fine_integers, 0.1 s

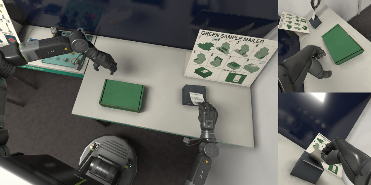R 572 -402 936, 77 27 -57, 54 19 82, 0, tips 16 43 122, 21 52 125, 4 51 125, -11 44 119, -28 50 109. L 527 139 974, -5 17 -98, -28 95 17, 62, tips 15 -8 124, 21 -85 125, 4 -85 125, -13 -87 122, -27 -88 109. Base. Camera 249 -191 1715, 31 14 -94, 41 -91 0
57204,-40202,93615,13826,19541,10174,0,1640,4304,12246,2127,5235,12529,372,5129,12493,-1144,4421,11879,-2797,4970,10943,52680,13883,97403,4404,-30718,-2698,6196,1517,-838,12429,2082,-8520,12527,429,-8549,12522,-1253,-8657,12150,-2740,-8793,10898,0,0,0

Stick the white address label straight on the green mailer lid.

56729,-40328,98661,13832,19555,10187,0,1840,7104,10746,1917,3312,11587,468,4229,11986,-1184,4457,11973,-2788,5043,10941,52696,13893,97369,4402,-30715,-2686,6243,1531,-809,12429,2158,-8554,12522,382,-8578,12524,-1256,-8637,12150,-2751,-8847,10904,-4,-12,2
